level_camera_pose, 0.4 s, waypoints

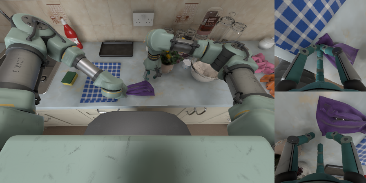R 81 496 394, 0 100 0, -97 0 26, 35, tips 0 -26 147, 23 13 146, -22 13 147. L -97 550 311, 1 91 42, 26 -41 88, 0, tips 0 5 147, 2 -4 146, -9 -7 147. Base. Head 0 60. Camera 1482, 0 87 50, 100 0 0
R520624348500600500403500526035t500500500i500500500m500500500 L476638328501591542526459588000t500500500i500500500m500500500 B500500500 E500500

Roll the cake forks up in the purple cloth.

R518627348500600500409500541021t500508498i491495496m509494497 L476638328500591541526460588024t500479486i476517479m526516480 B500500501
